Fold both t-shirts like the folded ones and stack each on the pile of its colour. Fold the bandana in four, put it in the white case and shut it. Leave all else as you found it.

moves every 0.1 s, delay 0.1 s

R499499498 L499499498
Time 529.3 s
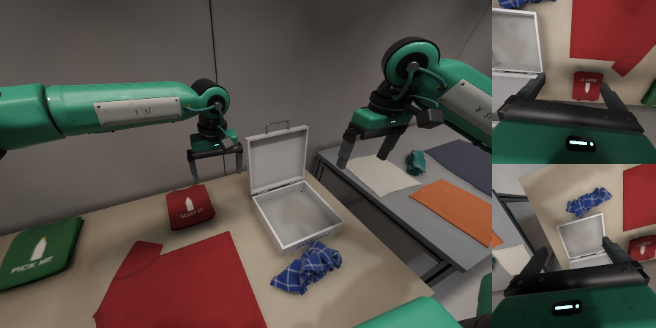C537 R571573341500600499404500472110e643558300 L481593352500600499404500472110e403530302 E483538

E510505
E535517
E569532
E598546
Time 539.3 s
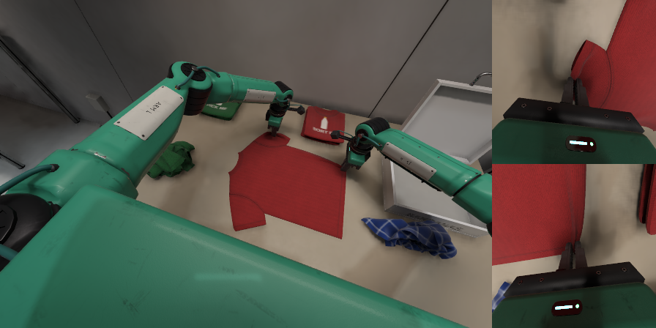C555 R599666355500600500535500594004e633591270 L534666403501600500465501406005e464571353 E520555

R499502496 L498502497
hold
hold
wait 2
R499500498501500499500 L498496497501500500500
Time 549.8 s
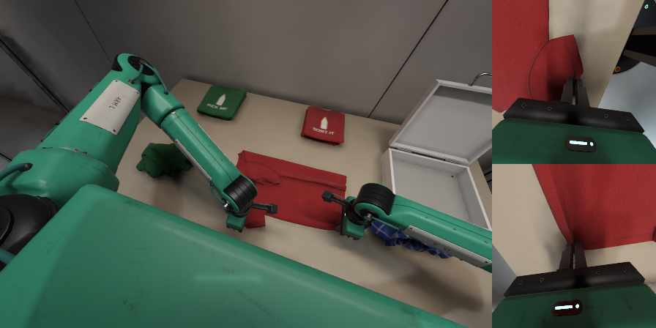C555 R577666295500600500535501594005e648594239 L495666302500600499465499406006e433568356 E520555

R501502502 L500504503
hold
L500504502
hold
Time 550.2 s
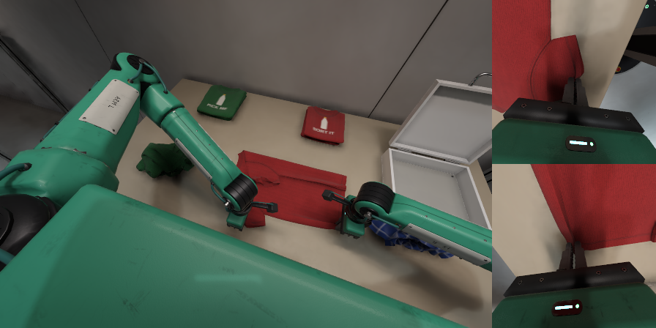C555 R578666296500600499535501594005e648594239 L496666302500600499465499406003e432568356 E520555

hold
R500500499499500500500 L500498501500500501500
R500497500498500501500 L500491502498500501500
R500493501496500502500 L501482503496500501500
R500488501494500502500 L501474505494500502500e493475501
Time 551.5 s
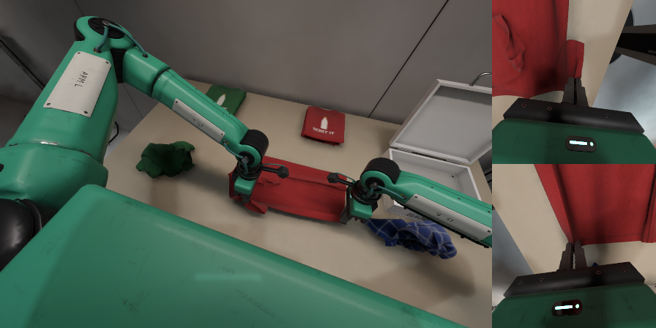C555 R579658300493598480534521592005e647589245 L500646314493598481465479409003e427550355 E520555

R503495508495500502500 L508490523495500502500
R503496508495500502500 L508492524495500502500
R503497508494500502500 L508495524495500502500
R503498509494500502500 L508497525494500502500e508502502
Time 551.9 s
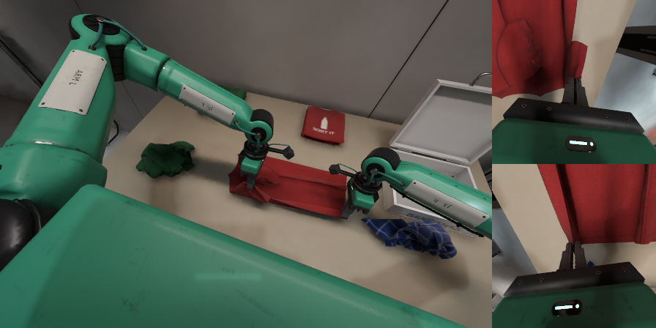C555 R580656304489596472533529590005e646589249 L504641324490596472466471411003e426550355 E520555

R503499509495500502500 L508500525494500502500
R502500508495500502500 L509501525495499502500
R503501507494500502500 L508504524495500502500
R503500508494500502500 L508504525495500502500
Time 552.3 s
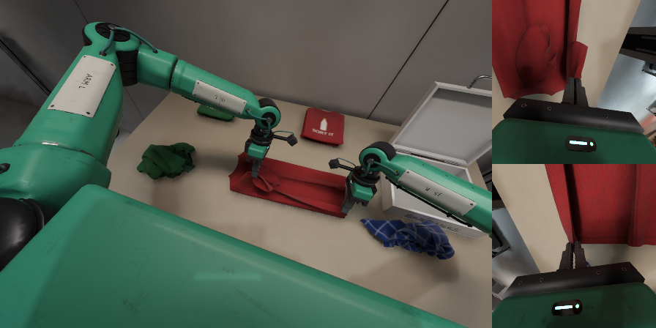C555 R582658308486592464532538587005e643590253 L508643335487592464468462413003e430553356 E520555

R503502508495500502500 L508508523494500502500
R502503508495500502500 L508511521494500502500
R502504507494500502500 L507514521494500502500
R502505506493500502500 L506516519494500502500
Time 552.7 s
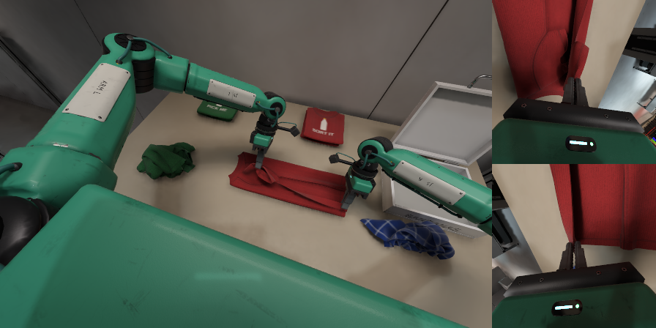C555 R583658311483589457531546583005e641591257 L512646345484588456469453417003e436559356 E520555

R501506505493500502500 L505519516494500502500
R501507504493500502500 L504521513494500503500
R501507503494500502500 L503521509494500503500
R501507502495500502500 L501519506495500502500
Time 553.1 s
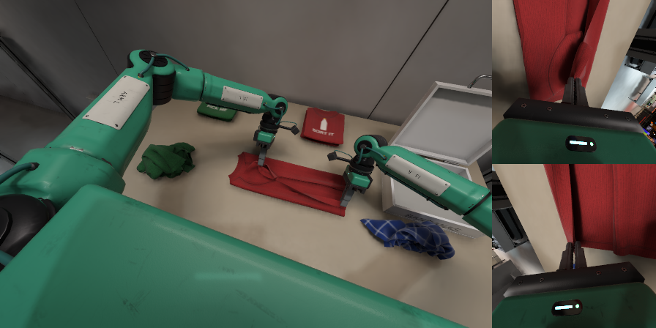C555 R584661314480583448529556578005e637594262 L514654353481583448471444422003e445567355 E520555

R500505500496500501500 L500514503496500501500
R500503499497500500500 L500510500497500501500
R500501499498500500500 L499505499
R499500500
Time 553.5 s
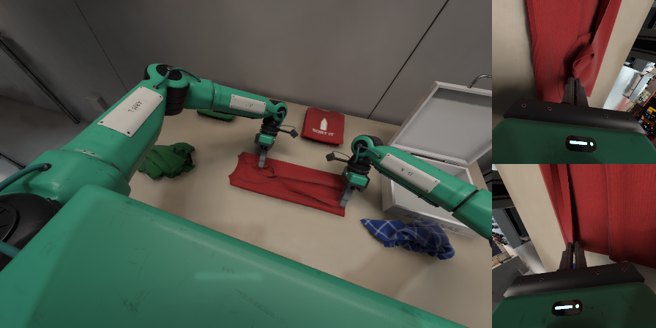C555 R585664315479579443528561574005e634595264 L515661355479579442472438426003e450574354 E520555

hold
hold
hold
R500500500501500500505 L500499503500500500510
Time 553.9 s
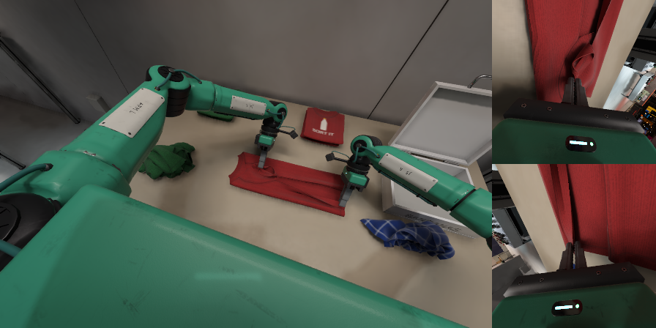C555 R584664315478578442528562573005e634596265 L515661355479579442472438426003e450574354 E520555

R501499502501499500525 L502498507500500500527
R503491508502499500500 L504491511502498501500
R505483515504499500506 L507483515504497501509
R506477518507497500500 L510476518507494502500
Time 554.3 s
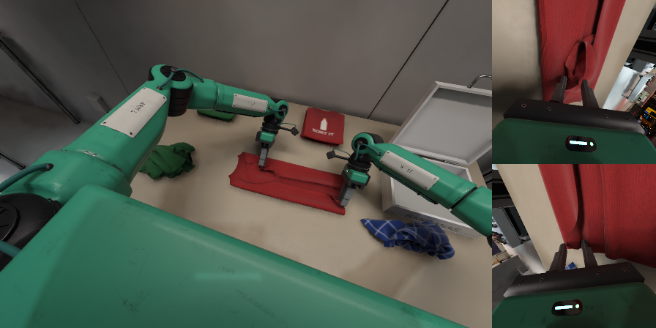C555 R586662317479580444527560575035e634595265 L517659358479580443474439425035e452574354 E520555

R506476516509495500500 L514474517510491503500
R504480508511492501500 L516477512511488504500
R501485499513489502503 L518483505511487504503
R501489494513487502500 L519487500510487504500
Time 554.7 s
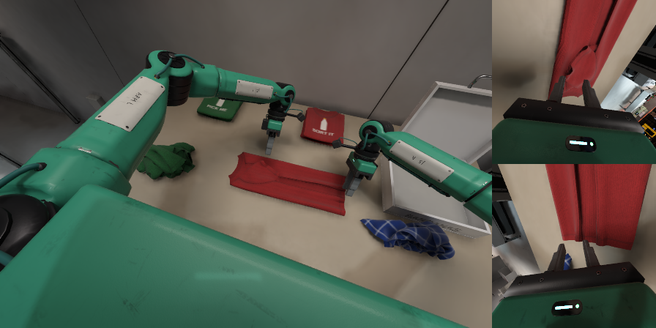C555 R588653323483587454519549585038e636589266 L523650365482586452488450414038e454566355 E520555

R501491493512487503500 L520488499510487504500
R501493493511486503500 L519491498509487504500
R501494493510485502500 L520493497508487503500
R500494493510484502500 L520494495507488503500
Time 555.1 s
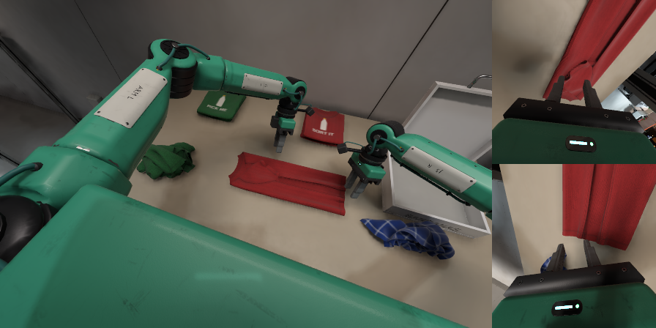C555 R588650320487593467499533594038e641587259 L531646365485591461508462408038e457561355 E520555

R500495493509484502500 L520494494507488502500
R500496493509484502500 L522494493508487502500e517490497
R499497493508484501503 L522496493508486502503
R499497493508484501500 L523497492507486502500
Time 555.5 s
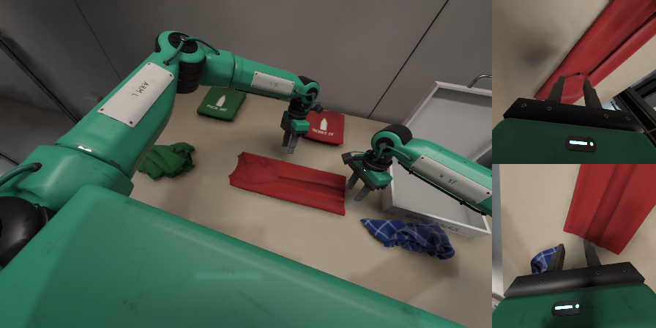C555 R589648317491597477476520595038e645585254 L541644362488594469527473408039e463556354 E520555

R498498493507483501500 L524498492507485502500
R497499494506483501500 L526499491508484502500
R497500494506483501500 L527500490508484501500
R497500495506482500500 L529501489508484501500
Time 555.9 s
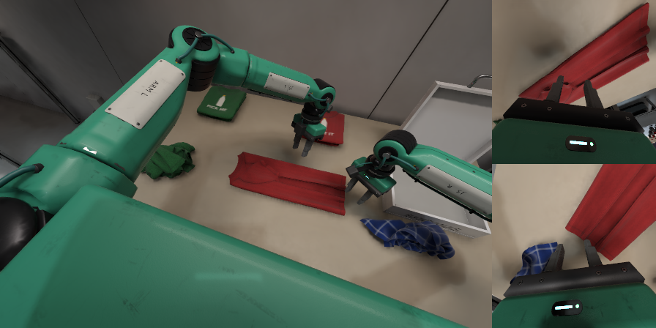C555 R588648315494599486453510587041e647584250 L552644359491597478548484414041e471554352 E520555

R496501495506482500500 L530503488507483501500
R495502495505483500500 L532505487507483500500
R495503496505483499500 L533506487507483500500
R495503496504483499500 L534507486506483500500
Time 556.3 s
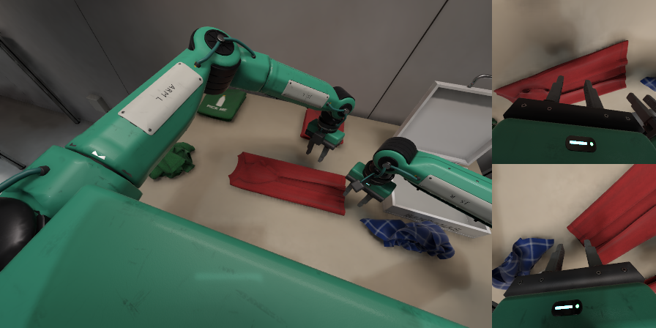C555 R587649313497600493431503573041e648583247 L565646354495599486568493427041e482553348 E520555

R495504496504483499500 L535509486506483499500
R494505496504482499500 L536510485506482499500
R494506497503483500500 L537511485506482499500
R494506497502485500500 L534511486505484499500e530521478
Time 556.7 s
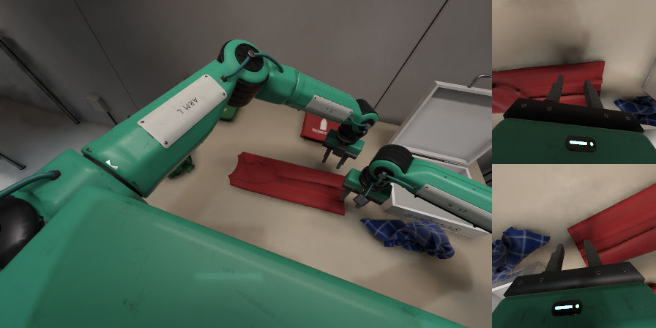C555 R585652312499600498415500552041e648584246 L581650348498600494585499447041e496556340 E520555

R495505497502487499500 L529510489505487499500e524524480
R495504498501489499500 L521508491503490499500e517523484
R496502499500493500500 L514505493502493499500e514516487
R497501500500497500500 L507502497502496499500e507508492
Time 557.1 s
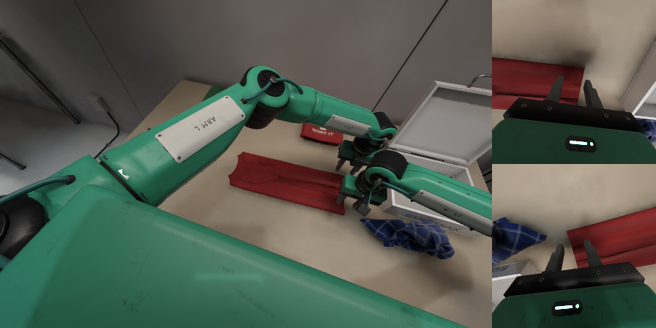C555 R583654311500600500407500536041e648584246 L592654343499600499593500463041e506564332 E520555

hold
R499499499
hold
hold
hold
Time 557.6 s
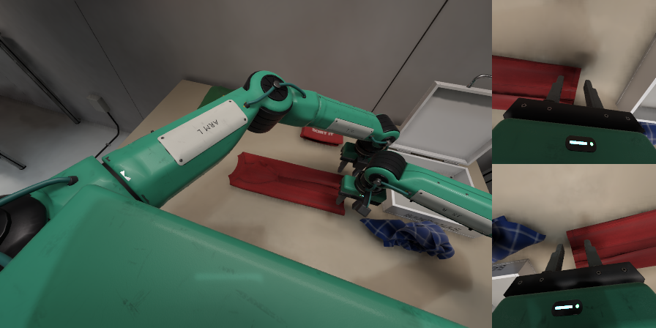C555 R583654311500600500406500535041e648585246 L594655343500600500594500465041e508565331 E520555

L498498499
hold
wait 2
R498503500 L497502499500500500497
R497507500500499499497 L496507499
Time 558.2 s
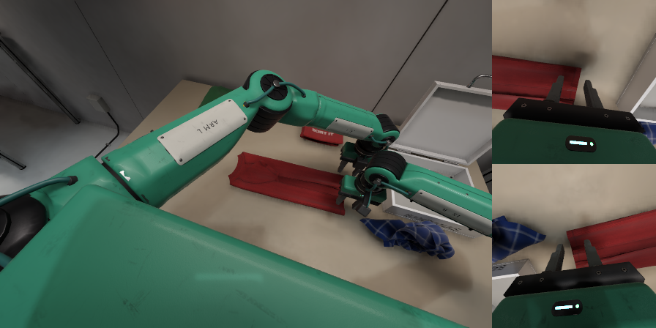C555 R583654311500600500406500535041e648585246 L594655343500600500594500465041e507565331 E520555

R496512500 L495512500
R496515500 L495515500
R497517499 L496517499500500499500
R498517499 L497517499
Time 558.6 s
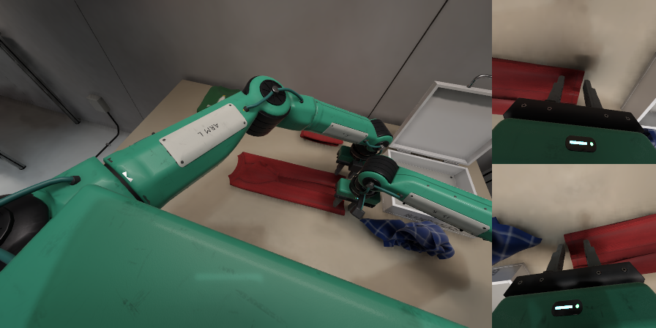C555 R582660311500600500406500534038e647587247 L592660343500600500594500465038e507568331 E520555

R499516500 L497515499
R499513500 L498513498
R499510499 L499509499
R499506499 L499506499
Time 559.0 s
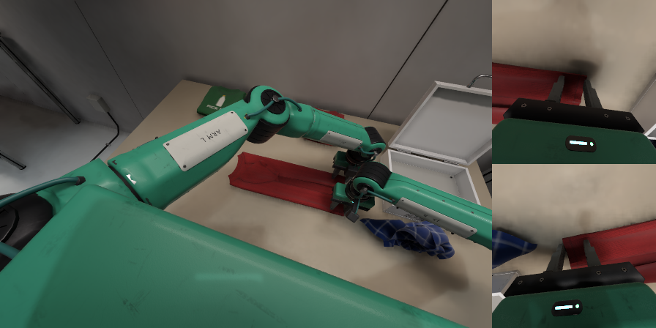C555 R582667312500600500406500534038e645590248 L592667343500600500594500465038e507573330 E520555

R499504499 L498504499e501511497
hold
R499503499500500500500
hold
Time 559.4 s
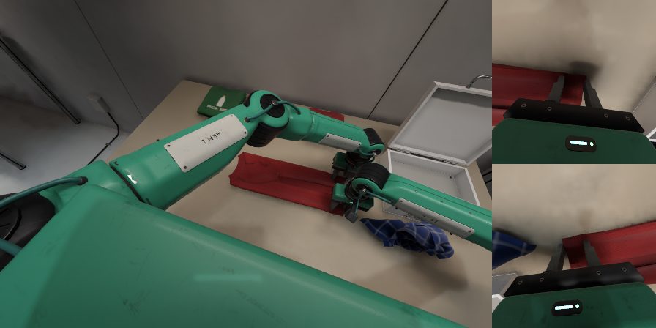C555 R582668312500600500406500534038e645591248 L593668343501600500594500465038e508575330 E520555

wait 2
R498503499500500500495 L498503500499500500495
R497503499500500500490 L497503500499500500490
R497503500 L496503500
R497503500500500500496 L496503500500500500495
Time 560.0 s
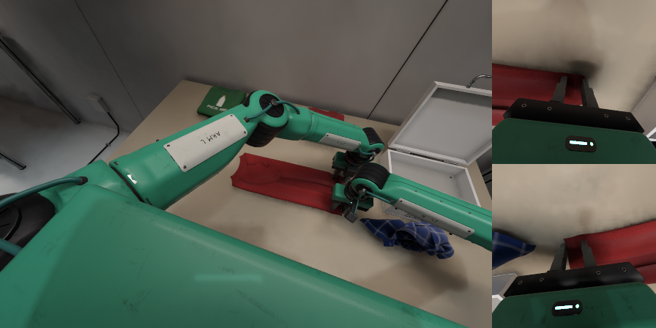C555 R582668312500600501406500534028e645591248 L592668343501600499594499465028e507575330 E520555

R496503500 L495503500
R496503500500500500495 L495503500500500501495
hold
R497503499500500500495 L496503500500500500495
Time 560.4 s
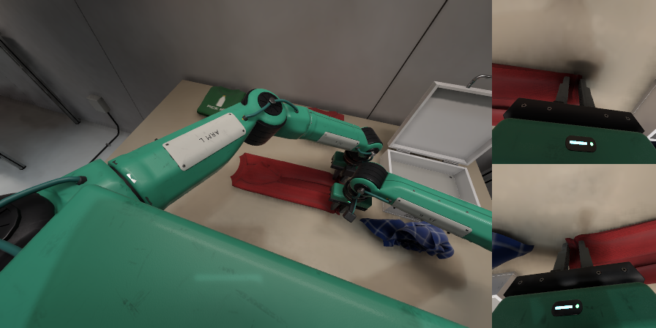C555 R581668313500600501406500534020e645591249 L591668344500600499594500465019e506575331 E520555

R497503499 L496503500
R496503500500500500495 L495503501500500500494
hold
R497503500499500500496 L496503501500500501497
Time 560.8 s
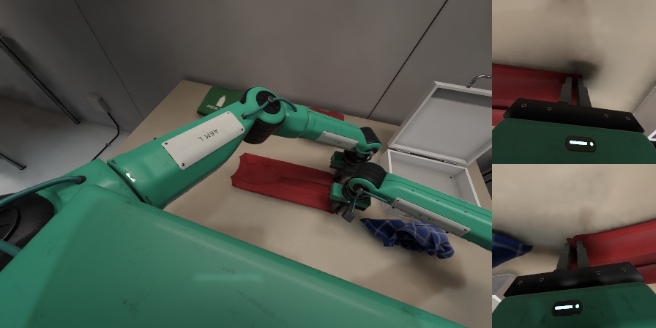C555 R580668313500600501406500534012e645591249 L591668344501600499594499465010e506574331 E520555

R497503500 L495503500
R497503500500500500500 L495503500
R496503500 L495503501
R496503500
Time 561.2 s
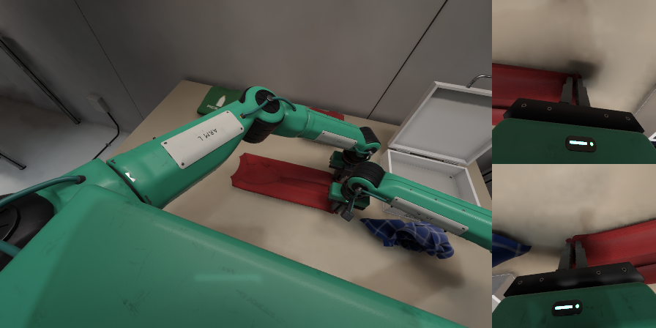C555 R579668313500600501406500534008e644592250 L590668344500600499594500465008e505574332 E520555

hold
R498503499 L497503500
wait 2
R498496499 L496496500500500499500
R497488499499500499500 L495488501499500499500
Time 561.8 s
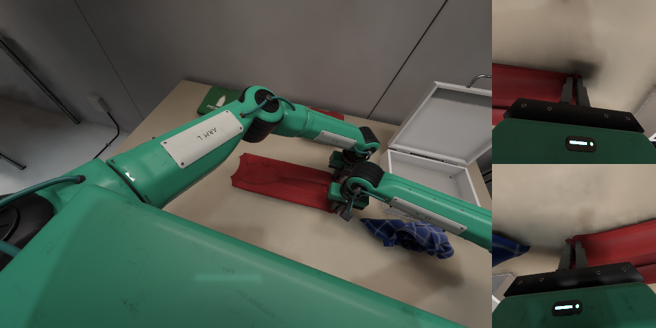C555 R579668313500600501406500534007e644592251 L589668344500600499594500465008e505574332 E520555

R494478501499500497500 L494477502498500498500
R491470501499500496500 L492469501498500497500
R489467501499500496500 L490466502498500496500
R487467502499500496500 L487467502497500496500
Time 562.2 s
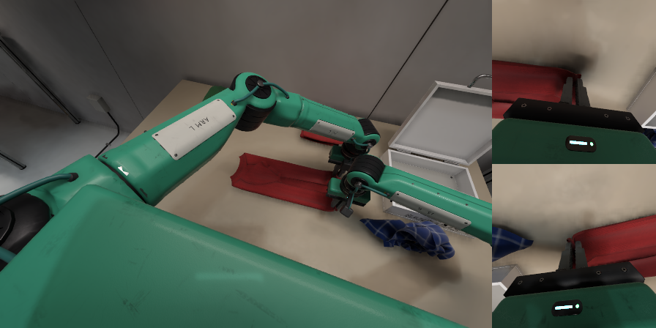C555 R577660313504600499406504534007e643589253 L587659345503600497594496465008e499568337 E520555

R484470504498500496500e492487523 L484470504497500497500
R482473505498500496500 L482472505497500497500
R478475506498500497500 L479475506497500497500
R476476506499501497500 L476476506497500497500
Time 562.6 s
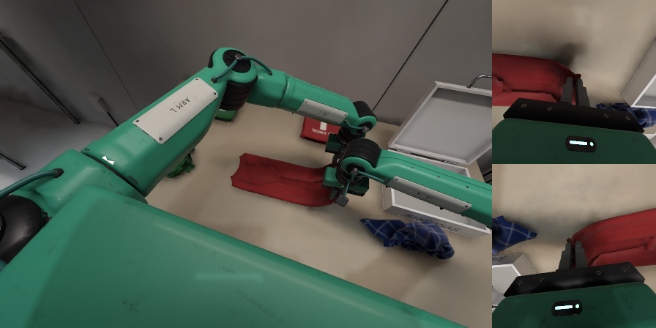C555 R571647315509600497406510534007e640584262 L581647346508599494593490466007e489559344 E520555

R475478506499501496500 L474478506497500497500
R473480506499500496500 L474480507498500497500
R472482507499500497500 L473482508498500497500
R471484508498500497500e477487530 L471484508497500498500
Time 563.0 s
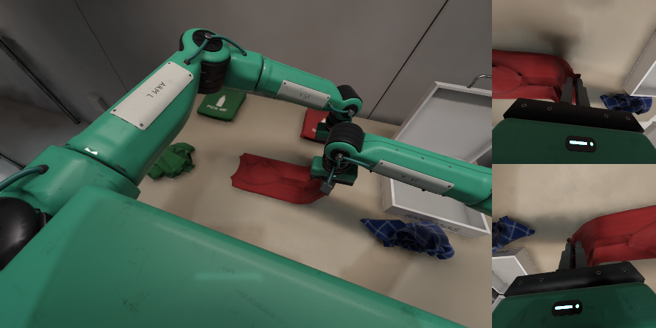C555 R561638318514599496407515534007e633581274 L571638350513599490593485466007e476553350 E520555

R470487508498500497500e474480532 L470487508497500498500
R469489508499500497500e472482530 L469489508497500497500
R468490508499500497500e470481529 L469491508498500497500
R468492508499500497500e470480527 L469492508498500497500
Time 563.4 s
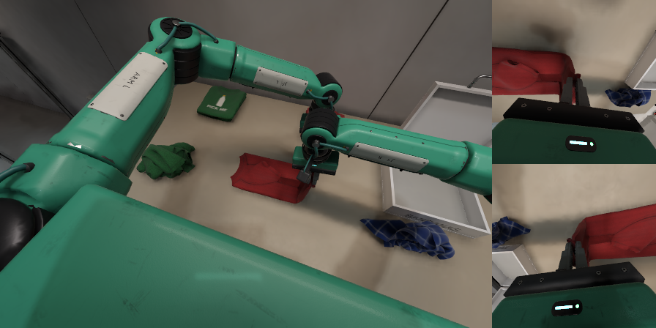C555 R549632322519598493408520534007e623575286 L559632353516598486592480467007e461550354 E520555

R469495508499500497500e468483525 L468495508498501497500
R469497508499500497500e467483523 L468497509498500498500
R468500508499500497500e466487521 L468500509497500498500
R468501509499500497500 L469501508497500497500
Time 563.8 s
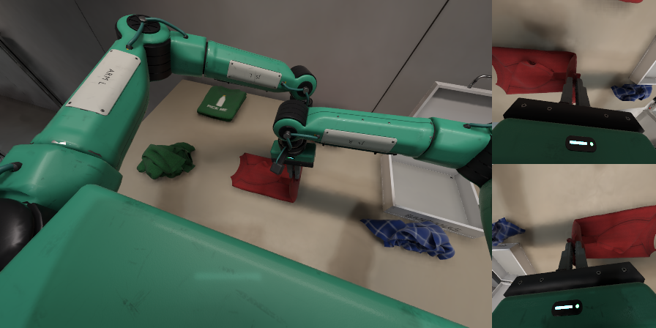C555 R536630326524597491409525533007e609566297 L546630357520596483591475468007e446550356 E520555

R469503508499500497500 L469504508498500497500
R470504508499500497500 L469505508498500497500
R470507508499500497500 L470507508497500498500
R470510507499500497495e462499512 L471509508497500498500e475508497
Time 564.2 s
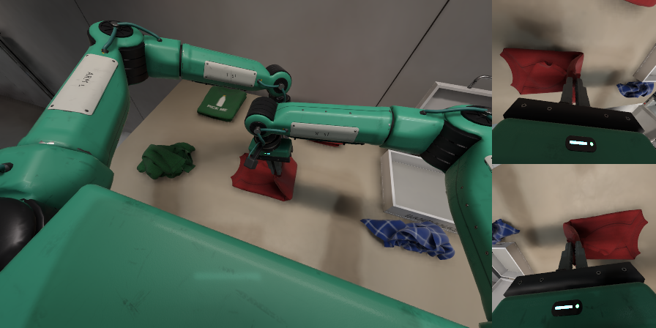C555 R523631330528595490411530533007e594566305 L533632362525595480590470469007e432553355 E520555

R472512507499499497500e461494511 L472512507498500497500
R474514507500499497500e464499508 L472514507498500497500
R475516506500500497500e464507506 L474517507498500497500
R476519506499500497500 L476519507498500497500
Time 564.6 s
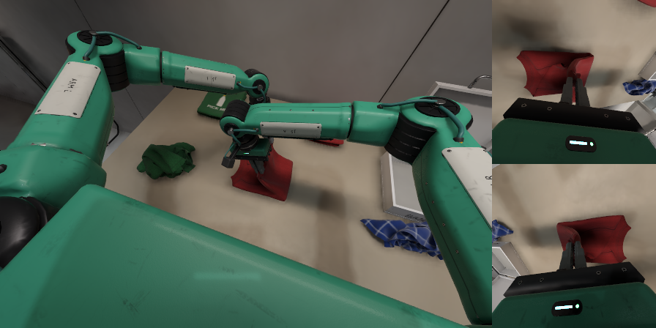C555 R511637334533594488412535532005e578565310 L521637365529593476589465470007e420556353 E520555

R478522506499500497500 L478522505497500497500
R480523505499500496500 L481523505497500497500
R484526503499500496500 L484526504498500497500
R488527502499500496500 L487527503498500497500
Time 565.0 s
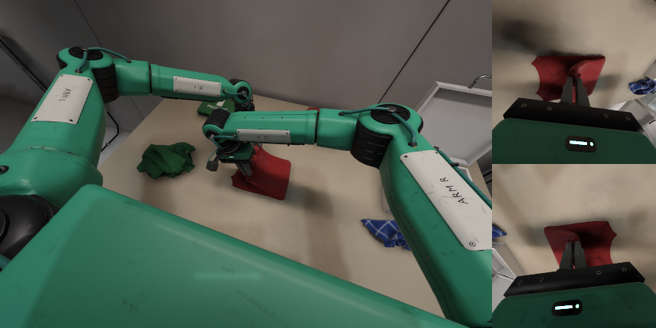C555 R501646337538591486414541532005e564570311 L512646369533590472587459472007e413563351 E520555

R492526502499500497500 L491526501497500497500
R495523501500500497500e481520495 L495523500498500497500
R497518500500500498500e486520495 L497518500499500498500
R499512499500500498500 L499512499499500498500
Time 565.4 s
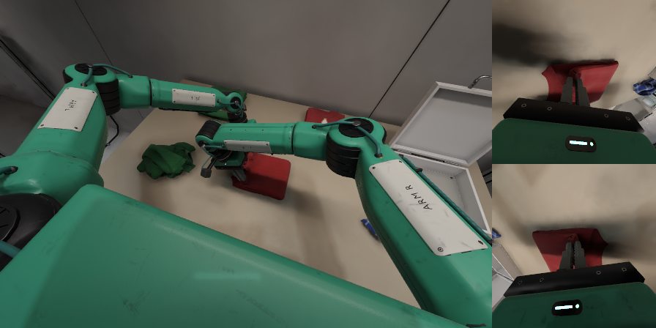C555 R497657338543589484417546531005e554578309 L508657370537587469585454473007e410571349 E520555

R500506499 L500506499
hold
hold
hold
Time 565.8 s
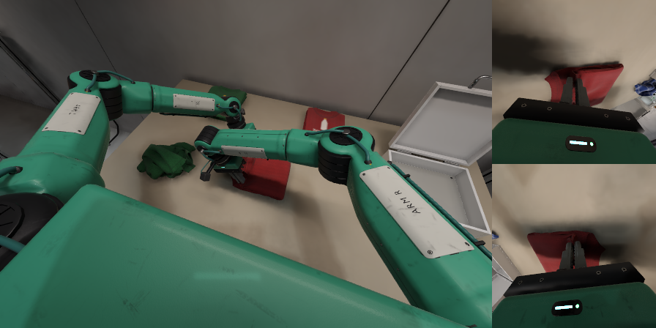C555 R497661338544588484417547531005e551581308 L507661370539586468584453474007e410574349 E520555

hold
R501499498
R502499498 L502499498
L503499498
hold
R501499499
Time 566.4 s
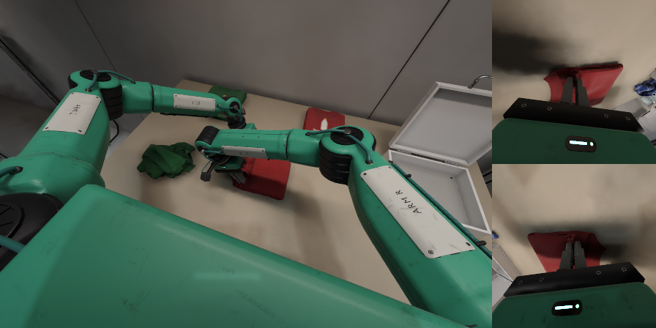C555 R497661338544588484417547531005e552581308 L508661370539586468584453474007e411574349 E520555

hold
R501499499500500500510 L500499499500500500503
R501500499499500500505 L500499499
R500500499499500500513 L499499499501501501516
